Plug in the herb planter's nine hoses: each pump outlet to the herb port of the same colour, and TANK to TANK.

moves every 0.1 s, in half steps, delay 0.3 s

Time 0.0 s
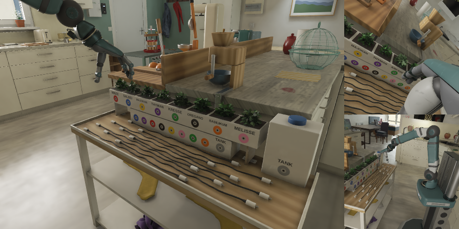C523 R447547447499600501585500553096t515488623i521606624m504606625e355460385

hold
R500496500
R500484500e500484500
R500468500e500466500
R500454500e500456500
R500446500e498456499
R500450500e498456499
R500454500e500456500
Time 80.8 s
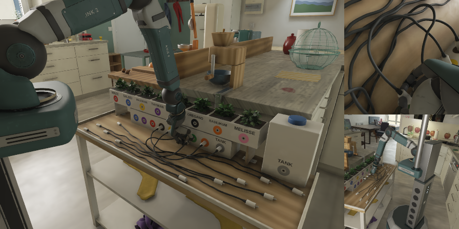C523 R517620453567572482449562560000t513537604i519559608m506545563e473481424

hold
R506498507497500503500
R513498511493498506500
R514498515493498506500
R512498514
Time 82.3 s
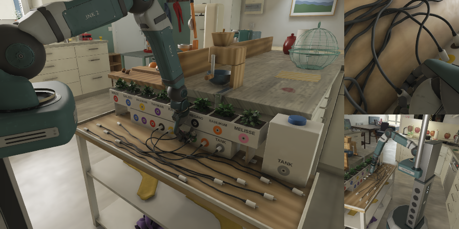C523 R519619457565574481445563556000t515537604i519559608m506545563e474484425

R520492522501494496500
R522492521
R522492521
hold
hold
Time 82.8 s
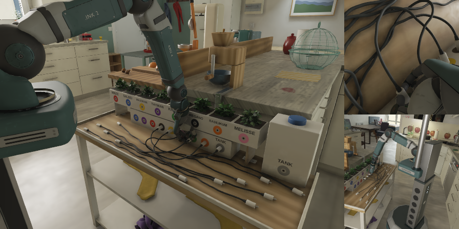C523 R520619458567573485442564550000t519537604i519559608m506545563e474484426

hold
R508496508t501515491i502483490
R500498502t499500500i500499500
R500500500t500498500i500502500
R499498496t501497501i500504500
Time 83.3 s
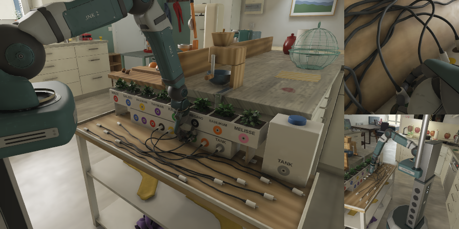C523 R520619459568572486442564550000t519537605i519559608m506545563e474484426

R487494481t500493502i499508499m500499503
R473484466t500491502i499509498m500500506
R466462461502508501500t499494501i498509499m500500506
R470446472504516501500i497505499m500500506
R467448498513530503500t499501499m500499505
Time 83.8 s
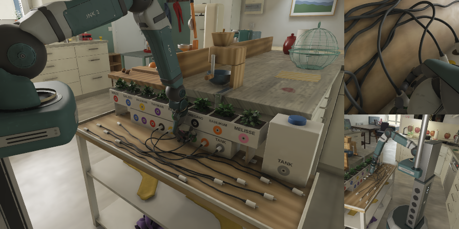C523 R517618456568572486442564551010t518529607i519565608m506544566e472481425

R456460523520544505500i499499500m500499504
R442478541525552508500i500497500m500500503
R429490553528552512500
R422496559528550514500m500500501
R420498559529548516500
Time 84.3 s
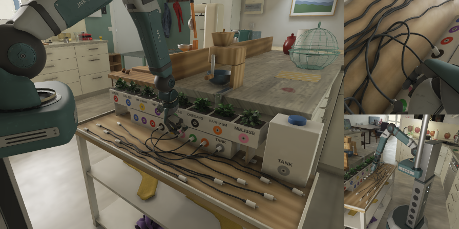C523 R508607456562575478456556570014t517527606i517569607m506543573e467470423

R418498560529548517500
R418500558530546519500
R420500557530546521500
R421500555529546526500
R421500555530546528500
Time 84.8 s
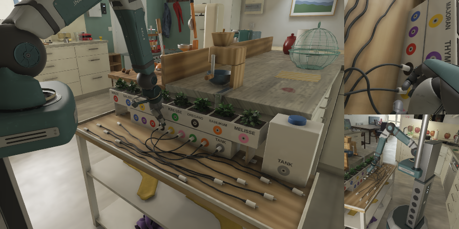C523 R487607470540589476488531594013t517528606i517567607m506543574e457468429

R422500552528544528500
R424500552528542530500
R424500552529542532500
R424500550527540534500
R424502550526538537500
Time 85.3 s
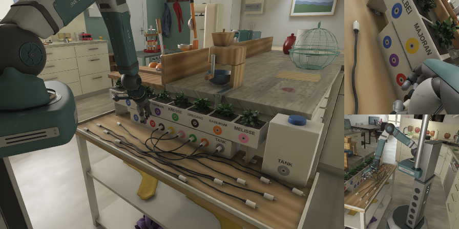C523 R466607485511599490524507597013t517528606i517567607m506543574e447469435

R426502550526538537500
R429506547526538539500
R434514541525538541500
R441522537523536542500
R452536531521536542500
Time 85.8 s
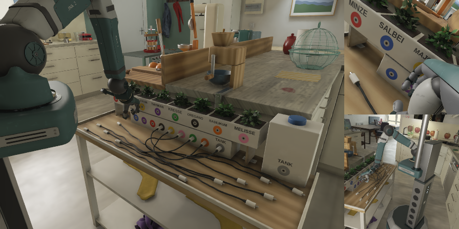C523 R446608499480597516556498583013t517528606i517567607m506543574e438473441

R463546524520534538500
R478534512513522526500
hold
hold
hold
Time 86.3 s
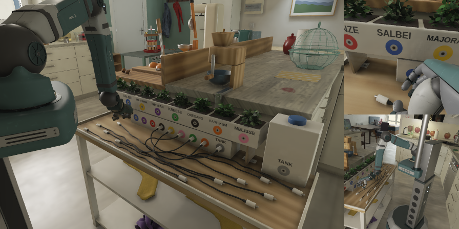C523 R433616508457580543578509562013t517528606i517567607m506543574e432485449

R491518523500496500500
R482536542500494500500
R479544540500494500500
R486540528
R493536514
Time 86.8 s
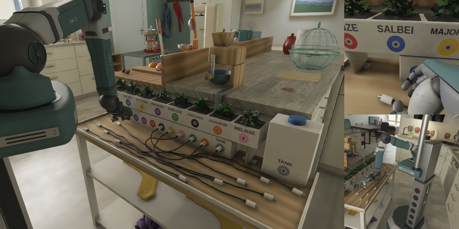C523 R431618512456579544578509562013t517528606i517567607m506543574e431489450

R497530505
R500518500
hold
Ri500500501
hold
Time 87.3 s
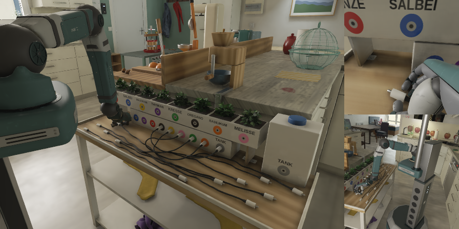C523 R428628517455578543577509563012t517528606i517567607m506543574e429500453

hold
Rt500504500i500496501
hold
Rt500504500i500496501
Rt500503500i500496500
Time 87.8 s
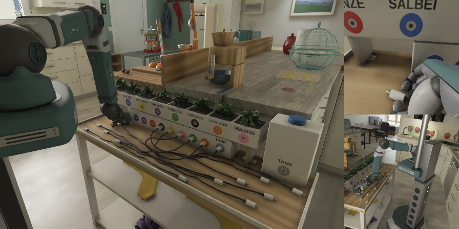C523 R429628517455578543577509563012t517528606i518566607m506543574e429500453

Rt500497500i500496500
Ri500496501
Ri500496501
Ri500496501
Ri500495500
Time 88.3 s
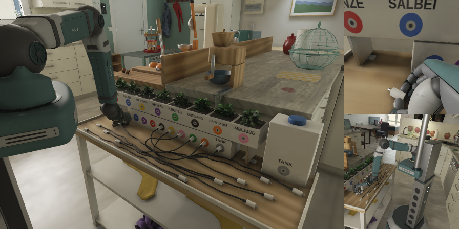C523 R429628517455578543577509563006t517530606i518560607m506543574e429500453

Ri500495500
Rt501505499i501497498
Rt502518493i503487491m500500497
Rt503527485i505479482
Rt504530480i507474477m500500497
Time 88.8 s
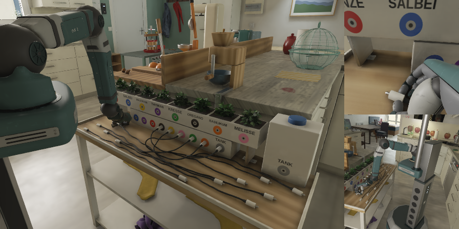C523 R429628517455578543577509563005t517528606i519554608m506543574e429500453

R500492498t504530479i507473476m500500497
R500470498m500500497
R505440495498502500500t504528480i507472476m500500497
R517414485495506503500t503524483i506474479m500500497
R531402476493510506500t502520486i505477483m500500497
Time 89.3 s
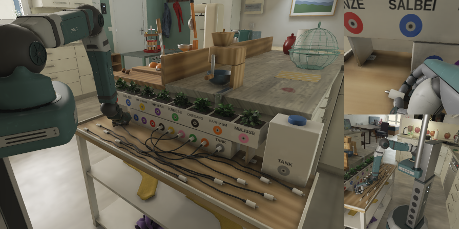C523 R429627517455578543577509563002t518533607i518556609m506544570e429500453

R543398467491514506500t502517489i505480486m500500497
R557410455489518507500t502518488i505479485m500500497
R572432443488524509500t502521486i505477482m500500497
R586458433488528509500t503523483i506475479m500501498
R593478427488530509500t503526480i507473476
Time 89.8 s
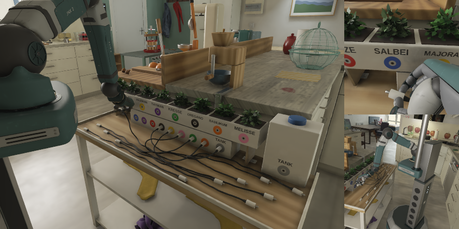C523 R436604511456579543581515556001t518533607i518556610m507544565e431478446

R596492424490530509500t504528478i508471473m500501499
R598498424492532508500
R600500423492532508500
R600500423490532509500i508471473
R600500423492534508500
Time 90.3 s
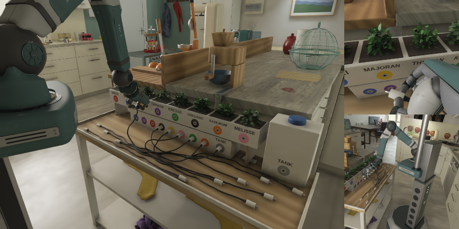C523 R458596493461580546591527531002t518534607i518557610m507545563e442464434

R600500421492534508500
R600502421492534508500
R600500421492534510500
R600500421494536510500
R600498421494536510500
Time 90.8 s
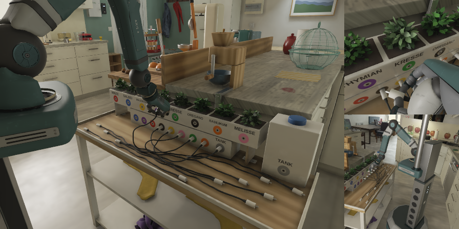C523 R483596473469580551593536501002t518534607i518557610m507545562e455461423

R600500421494534510500
R600500421494534510500
R598502422496532509500
R595504425496530509500
R591516434497528511500
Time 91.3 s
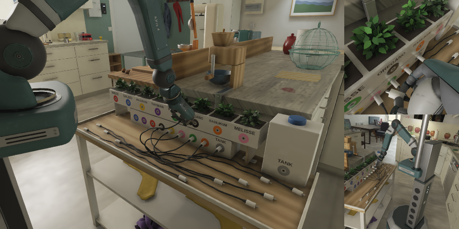C523 R509596454478580555585544470002t518534607i518557610m507545562e467460412

R583532446497526511500
R565536463498518509500
R534520479
R510504491500502500500t504526480i508471474
Rt503524482i507473477
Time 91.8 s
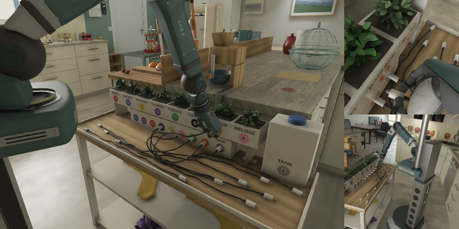C523 R531600438485580558569550448002t518534607i518557610m507545562e478466402

Rt502521485i506476480m500501499
Rt501517488i505479484m500501498
Rt501513491i504482487
R502500501506506492500t501512492i504483488m500499500
R507500502513514484500
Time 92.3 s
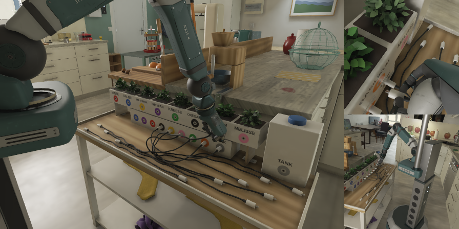C523 R534602436485580558568551447002t518534607i518557610m506545562e481469401

R507502504518516481500
R508502506518516481500
R509502510512510489500
R512500514505504497500
R514498515
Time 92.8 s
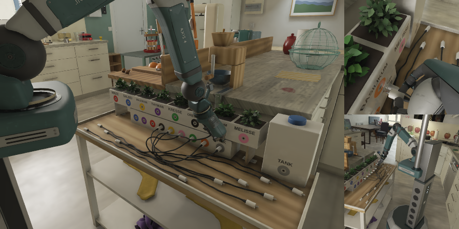C523 R536602438501574567568548445002t518533607i518556609m507545561e481469401

R512498514
R511498510t501515491i504482487m500500501
Rt503518489i505479484
Rt503520487i505477482
Rt504523484i506475479
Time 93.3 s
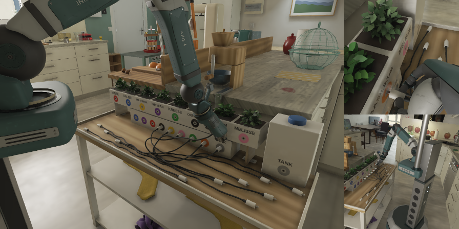C523 R538601440503573569568549445002t517533607i518556609m507545561e482471402

R506498507500502500500t505527481i507472475
R508498508500506508500t505528479i507471473
R511496512500510515500
R512496516499512519500i508471473
R515496517497512519500
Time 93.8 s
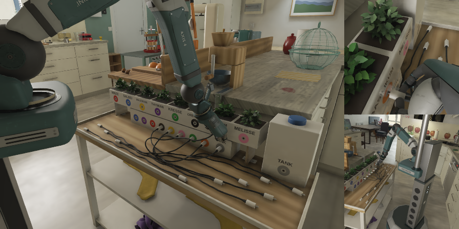C523 R538602440504572569567550444002t516534607i518557609m506545562e482471403

R517496518498510515500
R519498520500506508500
R522498521
R519496520
R517498518500500500500
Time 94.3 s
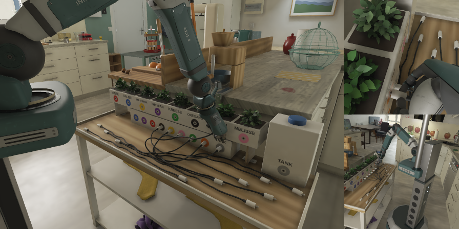C523 R539601442500574568553558437001t514535606i518558609m506545562e481471403

hold
R517498516
hold
R516498515t508522486i506473481
R510500508t503509496i502488495
R502500500t500499500i500501500
R500500498t500497500i500503500
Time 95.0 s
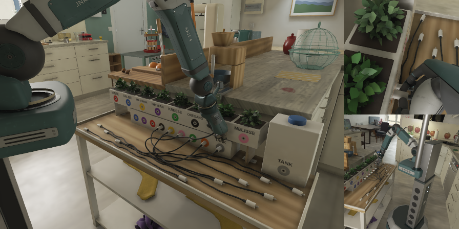C523 R539601443499574567551558437000t512537605i518559609m506545562e482471404

R498500499t500495501i499505500
R493486481500502500500t502490501i499508499m500499505
R486470462500506500500t504492501i499507498m500498507
R465454466500498498500t505496500i500503499m500499509
R439448486499486494500
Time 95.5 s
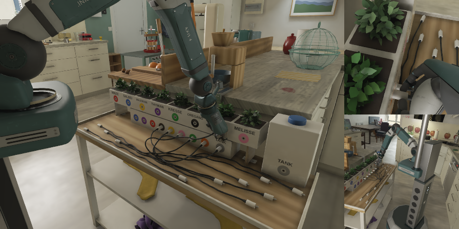C523 R539601443500574568552558437005t512534605i518562609m506545562e481471404

R415462515498474490500t502501500m500501505
R400480537499466488500i500499500
R393494550499462488500
R392498554499460488500
R390500554499460488500
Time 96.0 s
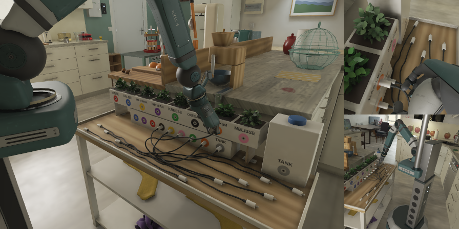C523 R527591438498574567559555441014t517527606i517567608m506543572e473459400

R390500554500458490500
R390500554500458490500
R390500556501456487500
R388500557503456487500
R388500555503454487500
